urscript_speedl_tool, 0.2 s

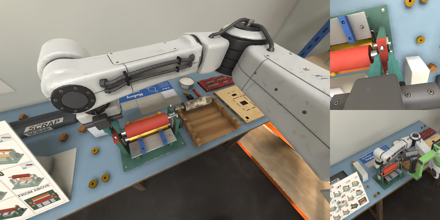R -170 325 187, 0 100 0, -92 0 -38, 15. Base. Head -25 50. Camera 473, 0 76 64, 100 0 0

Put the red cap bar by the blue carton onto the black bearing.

speedl(in_tool([0.000, 0.000, 0.000, 0.00, 0.00, 0.00]), a=5)
rq_move(179)
set_base([0.000, 0.000, 0.00])
set_head([0.00, 0.00])
